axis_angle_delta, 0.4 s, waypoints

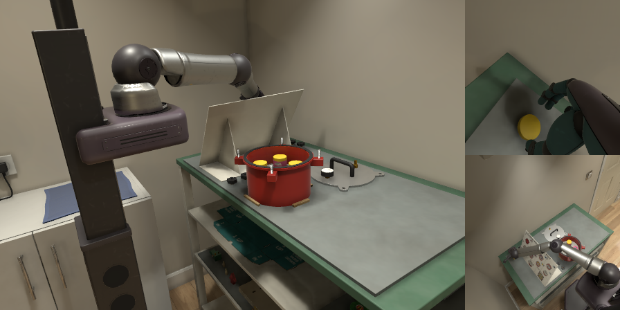R 722 366 61, 0 0 -100, 100 5 0, 58, tips 15 10 124, 24 83 125, 6 83 125, -10 40 66, -22 39 60. Base. Camera -138 -818 471, 45 83 -33, 86 -50 -8

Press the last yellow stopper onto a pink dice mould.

position: 0.0 -0.2 -0.1; rotation: 0.86 0.24 -0.45 0.3; gripper: 5.8; thumb: 0.0 0.0 0.0; index: 0.0 0.0 0.0; middle: 0.0 0.0 0.0; ring: 0.0 0.0 0.0; little: 0.1 0.0 0.0
base: 0.0 0.0 0.0
